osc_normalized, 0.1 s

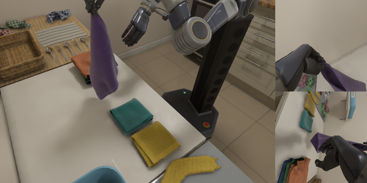R 483 67 1001, 65 -14 -74, 21 98 0, 31, tips 15 24 124, 21 70 125, 4 70 125, -12 70 121, -28 72 109. L 626 182 1197, 41 15 -90, -84 -32 -44, 0, tips 15 -38 124, 22 -50 125, 4 -46 125, -12 -47 122, -27 -83 110. Base. Camera 651 783 1415, -20 -67 -71, -96 28 0

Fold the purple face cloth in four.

[0.000, 0.000, 0.000, 0.000, 0.000, 0.000, 0.35, 0.000, 0.000, 0.000, 0.000, 0.000, 0.000, 0.000, 0.000, 0.000, 0.000, 0.000, 0.000, 0.000, 0.000, 0.000, 0.000, 0.000, 0.000, 0.000, 0.000, 0.000, 1.00, 0.000, 0.000, 0.000, 0.000, 0.000, 0.000, 0.000, 0.000, 0.000, 0.000, 0.000, 0.000, 0.000, 0.000, 0.000, 0.000, 0.000, 0.000]
